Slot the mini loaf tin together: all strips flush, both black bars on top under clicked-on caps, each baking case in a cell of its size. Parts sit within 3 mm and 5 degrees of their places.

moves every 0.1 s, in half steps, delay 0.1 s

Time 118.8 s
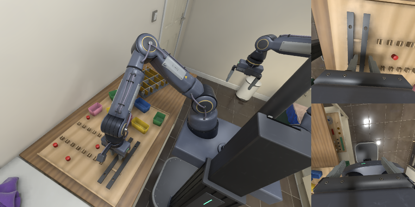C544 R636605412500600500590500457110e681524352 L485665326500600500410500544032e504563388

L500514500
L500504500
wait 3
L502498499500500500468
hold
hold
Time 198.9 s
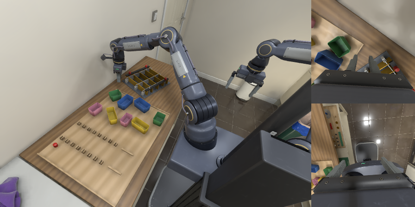C544 R629605396500600500590500457110e674524336 L465650448500600500496500600034e531561419

L449500393501488502500e469494473
L449500393500488500500e467500474
L451498397500490500500e462504474
L450498395500488500500
L451500397500488500500
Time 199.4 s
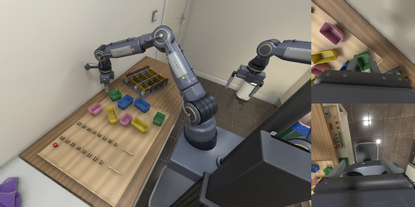C544 R629605396500600500590500457110e674524336 L451650421500600500486500599034e522559411

L451500397500488500500
L450500395500490500500
L451498397501490502500
L451500397500488500500
L450500395500488500500
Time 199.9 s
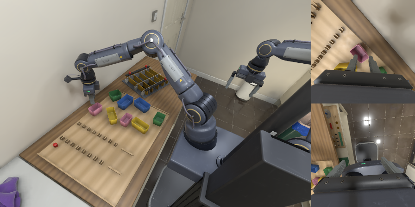C544 R629605396500600500590500457110e674524336 L438650394500600500476500597034e510563402

L451500397500488500500
L450500395501488502500e451540448
L451500397501488502500
L451500397500490500500
L450498395500488500500
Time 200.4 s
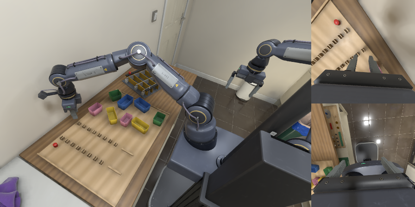C544 R629605396500600500590500457110e674524336 L425651367500600500465500594034e497572388

L452500400501488502500
L453500402499490503500
L456500412500490500500
L468500431500492500500
L482498458501496502500
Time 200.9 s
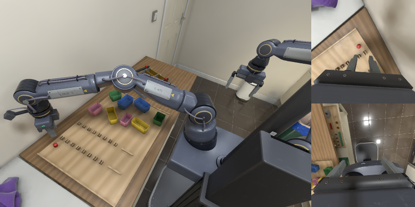C544 R629605396500600500590500457110e674524336 L411651339501600500455500589034e486590357

L491496482
hold
hold
hold
hold
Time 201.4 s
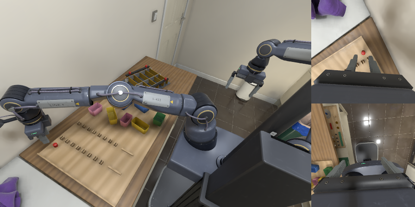C544 R629605396500600500590500457110e674524336 L409651335500600500455500589034e486593352

hold
L505498502
hold
hold
L502498499
hold
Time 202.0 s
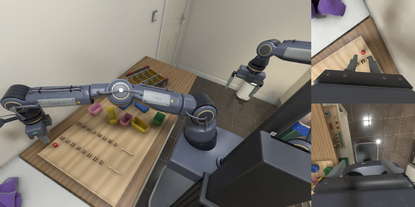C544 R629605396500600500590500457110e674524336 L409651335500600500455500589034e486592354

hold
hold
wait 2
L504508500
L507522502
L510544505
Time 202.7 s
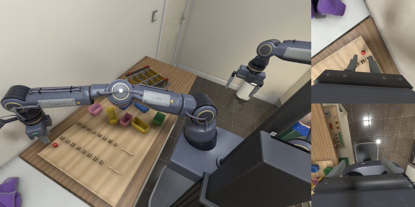C544 R629605396500600500590500457110e674524336 L410652335500600500455500589034e486592354

L513558506
L511564507
L508558504
L504542500
L504526499
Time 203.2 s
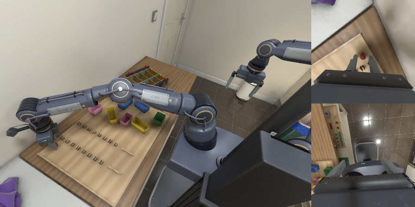C544 R629605396500600500590500457110e674524336 L411667337500600500455500589034e485595360

L502512499
hold
L502498499
hold
L502498499500500500466
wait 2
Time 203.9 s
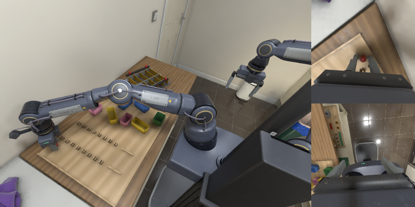C544 R629605396500600500590500457110e674524336 L411670337500600500455500589034e485597359

hold
hold
hold
L503494501
L503482501
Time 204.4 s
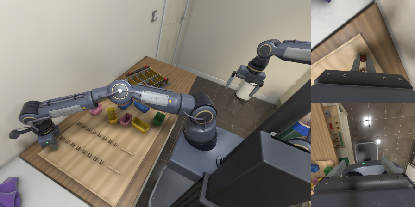C544 R629605396500600500590500457110e674524336 L411670337500600500455500589016e485597359

L502466499
L502438499
L505414502e509460512
L526414524500502500500
L551438551500504500500
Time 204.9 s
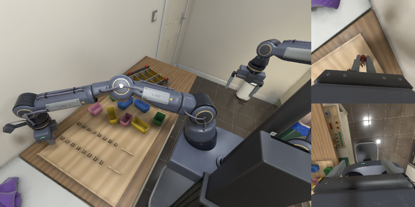C544 R629605396500600500590500457110e674524336 L412658337500600500455500589016e486590361

L568466573500506500500
L579488579
L581500581499504498500
L581500581499506498500
L582500582499506498500
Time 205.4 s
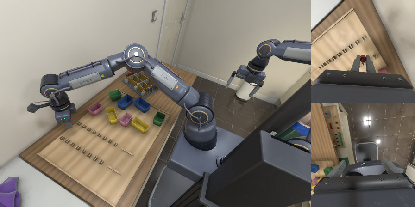C544 R629605396500600500590500457110e674524336 L430650357499600500459499591016e501565388

L580500581499504498500
L580500581499504498500e565454548
L578500578500504500500e564456540
L580500581500504500500e565456531
L580498581500504500500e565458525
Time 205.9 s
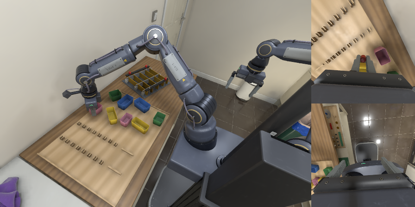C544 R629605396500600500590500457110e674524336 L449650377500600500462500593016e515554398

L580500581499506498500
L579500579501506497500
L580500581502504499500
L579498579500504500500
L579498579500506500500
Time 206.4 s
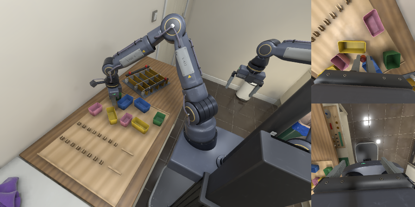C544 R629605396500600500590500457110e674524336 L469651399500600500466500594016e531544403

L580500581
L579500579500504500500
L581500581500506500500
L579500579502506499500e552496519
L578500578501504497500e551500522
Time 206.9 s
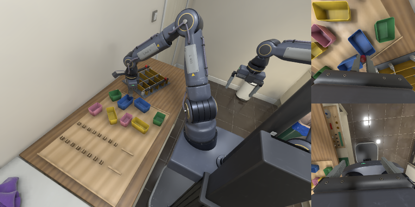C544 R629605396500600500590500457110e674524336 L490651421499600499471500596016e545539405

L579500579499504498500
L579498579500504500500
L576498578502506499500
L568498568
L551500551
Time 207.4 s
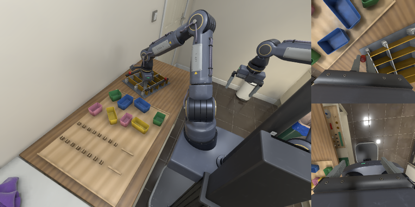C544 R629605396500600500590500457110e674524336 L510651442500600500475500597016e558539410

L533500532500502500500
L516498513
hold
hold
hold
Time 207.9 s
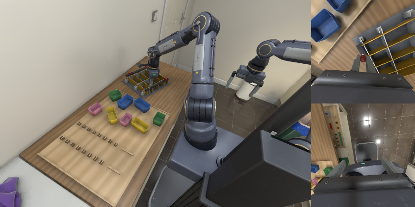C544 R629605396500600500590500457110e674524336 L518651450500600500476500597016e563541413

hold
L501498497
hold
L500498496
hold
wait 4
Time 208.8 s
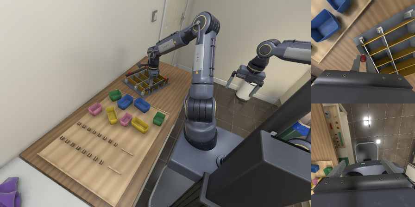C544 R629605396500600500590500457110e674524336 L518651450500600500476500597016e563541413

hold
L499508496
L498516494501500502500
L500518496
L501516497
L501514497
L501512497
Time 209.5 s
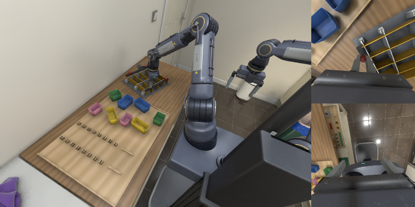C544 R629605396500600500590500457110e674524336 L518655450500600500476500597016e563542414

L501510497
L501510497
L501506497
hold
hold
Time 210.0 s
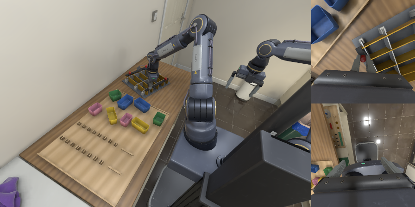C544 R629605396500600500590500457110e674524336 L518658450500600500476500597016e562544416

hold
L501500497500500500510
hold
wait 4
L500494496
L499480496
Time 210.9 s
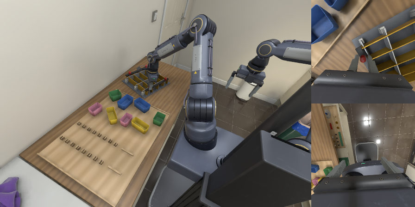C544 R629605396500600500590500457110e674524336 L518658450500600500476500597026e562544416

L499466498
L501472497
hold
hold
L499498498500500500473
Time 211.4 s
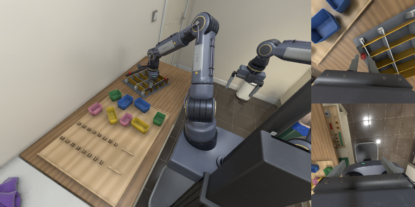C544 R629605396500600500590500457110e674524336 L518654450500600500476500597026e563542413

hold
L501498497
hold
hold
hold
hold
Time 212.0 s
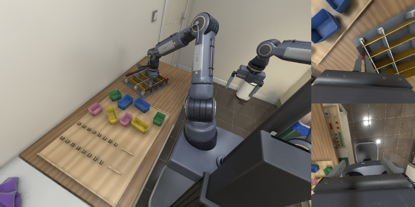C544 R629605396500600500590500457110e674524336 L518654450500600500476500597000e563542414

hold
hold
L501506497
L501512497
L499516498
L499518498
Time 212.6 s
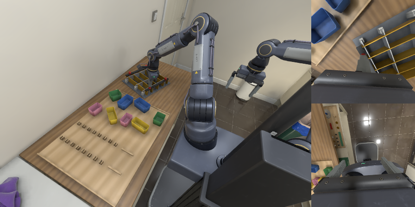C544 R629605396500600500590500457110e674524336 L518655450500600500476500597000e562542414

L499526498
L501530497
L501532497
hold
hold
L501514497
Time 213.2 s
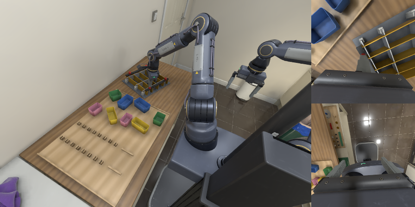C544 R630605396500600500590500457110e674524336 L518655450500600501476499597000e562543415

L501498497497500499525
L501494497
hold
hold
hold
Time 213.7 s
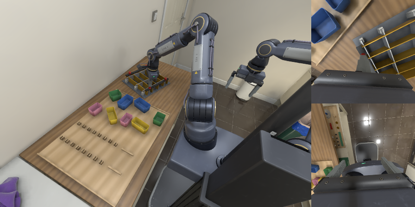C544 R629605396500600500590500457110e674524336 L518654450500600499476501597000e562542414

hold
hold
hold
L499500498
L499512498
L501524497
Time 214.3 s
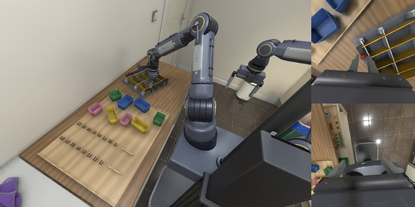C544 R629605396500600500590500457110e674524336 L518655450500600500476500597025e562542414

L503518497
L501506497
hold
L501498497502500499492
hold
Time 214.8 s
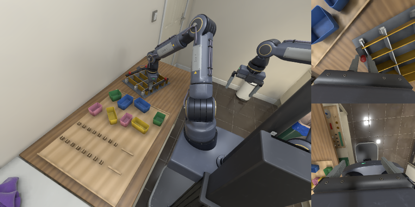C544 R629605396500600500590500457110e674524336 L518658450500600500476500597025e562544416

hold
hold
L500496496
L500490496
L500480496
L501460497
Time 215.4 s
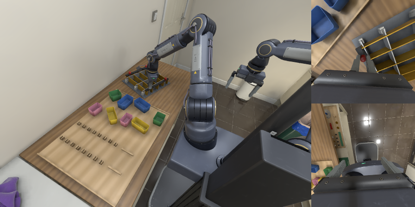C544 R629605396500600500590500457110e674524336 L518657450501600500476500597018e561543415

L500446496
L503460497501500502500
L501484497
hold
hold
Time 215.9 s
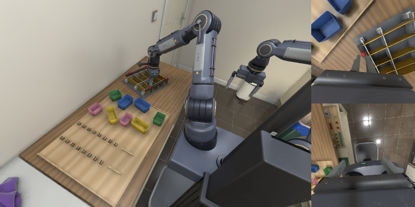C544 R629605396500600500590500457110e674524336 L518649450500600500476500597017e563539411

hold
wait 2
L497498493500504500496
L494496485500510500500
L489496470500520500500
L486496458500530500500
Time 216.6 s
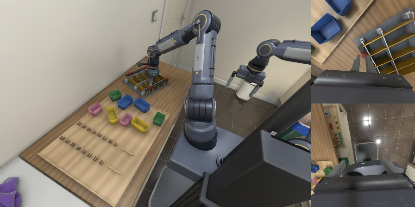C544 R629605396500600500590500457110e674524336 L517649449500600500479500598013e562539410

L481496449500534500500e478482474
L480494448500536500500e476482470
L480494446500538500500e473482467
L480494446500538500500
L480494448500538500500
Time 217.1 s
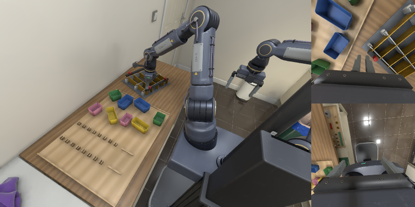C544 R629605396500600500590500457110e674524336 L512649435500600500513500599013e554533400

L480496448500538500500
L480496448500538500500
L480494446500536500500
L480494448500534500500
L482494453500532500500
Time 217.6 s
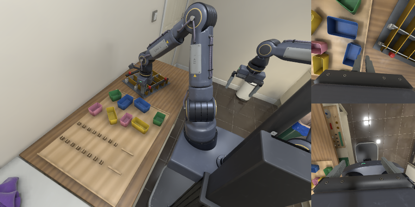C544 R629605396500600500590500457110e674524336 L507648423500600500543500590013e549530392

L487496464498524501500
L492496478500516500500
L498498488500508500500
hold
hold
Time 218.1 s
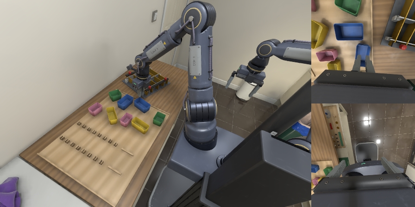C544 R629605396500600500590500457110e674524336 L504647415500600500560500580013e546529387

L501498497
hold
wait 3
L504506494
L509518490500504500500
L516536485500506500500
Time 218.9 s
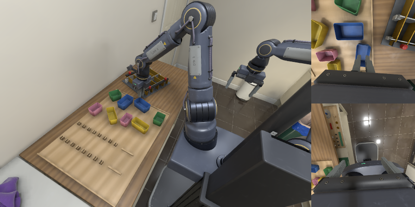C544 R629605396500600500590500457110e674524336 L504648415500600500560500580013e546529388

L519548482501508502500
L517554483
L511550489500504500500
L504538494
L501524497
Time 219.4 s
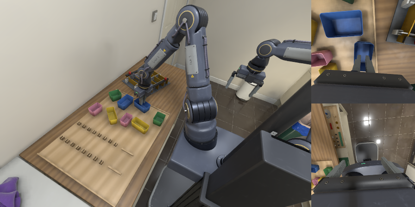C544 R629605396500600500590500457110e674524336 L508661412500600500564500577013e543534396

L501510497
hold
hold
hold
L501498497500500500517
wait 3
